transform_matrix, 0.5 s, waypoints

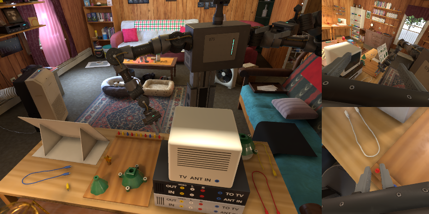R 322 -430 833, 48 34 -81, 58 -82 0, 22. L 381 98 1392, 12 -98 -14, -99 -12 0, 110. Camera 1217 -547 1600, -83 13 -54, 17 98 -3
right matrix: 0.661 0.576 0.482 0.322 0.464 -0.818 0.340 -0.430 0.590 -0.001 -0.808 0.833; gripper: 0.022
left matrix: 0.012 -0.993 0.120 0.381 -0.135 -0.121 -0.983 0.098 0.991 -0.004 -0.135 1.392; gripper: 0.110

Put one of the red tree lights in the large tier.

right matrix: 0.661 0.575 0.482 0.325 0.464 -0.818 0.340 -0.428 0.590 -0.001 -0.808 0.804
left matrix: 0.013 -0.992 0.122 0.382 -0.135 -0.123 -0.983 0.098 0.991 -0.004 -0.135 1.391
